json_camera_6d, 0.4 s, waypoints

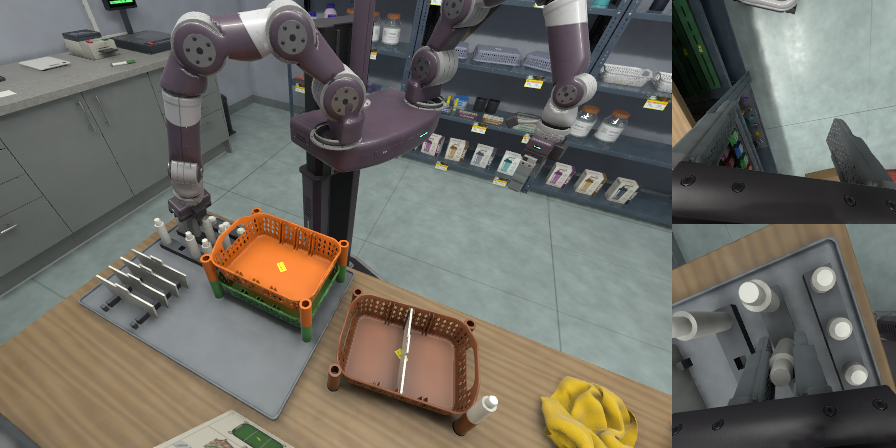R -417 -2 872, -30 56 77, 59 -52 61, 23. L 498 -120 792, -5 73 68, 74 -43 51, 94. Base. Camera 680, 5 -73 -68
{"right": {"position": [-0.417, -0.002, 0.872], "rotation": [-0.747, -0.641, 0.175, 0.593, -0.525, 0.610], "gripper": 0.023}, "left": {"position": [0.498, -0.120, 0.792], "rotation": [-0.670, -0.529, 0.522, 0.741, -0.433, 0.513], "gripper": 0.094}, "base": [0.000, 0.000, 0.000]}

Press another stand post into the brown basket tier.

{"right": {"position": [-0.399, -0.064, 0.797], "rotation": [-0.763, -0.626, 0.160, 0.571, -0.537, 0.621], "gripper": 0.000}, "left": {"position": [0.498, -0.120, 0.792], "rotation": [-0.670, -0.529, 0.522, 0.741, -0.432, 0.514], "gripper": 0.094}, "base": [0.000, 0.000, 0.000]}
